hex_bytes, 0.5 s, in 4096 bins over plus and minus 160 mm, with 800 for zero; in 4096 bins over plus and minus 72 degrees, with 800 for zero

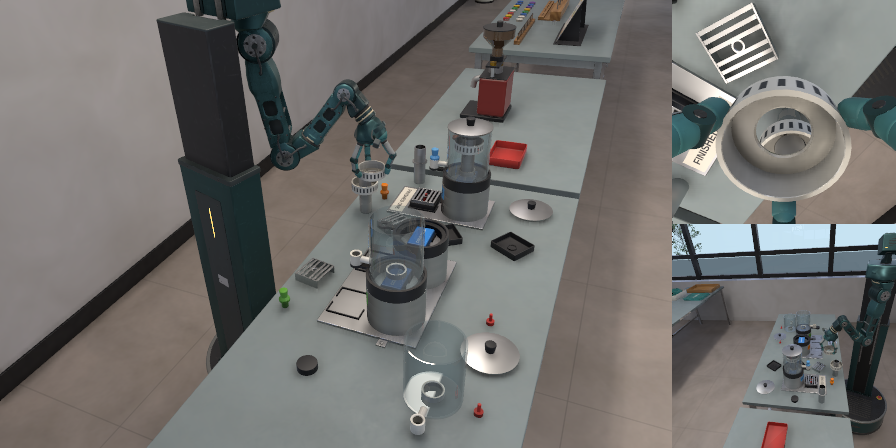R 66 809 1583, 1 100 -1, -93 1 37, 79, tips 0 -48 153, 41 24 152, -42 24 152. Base. Camera 1008, -3 54 84, 100 5 0

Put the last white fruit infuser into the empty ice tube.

8008008008008008008FF800800800800800800800800800DC97716BB
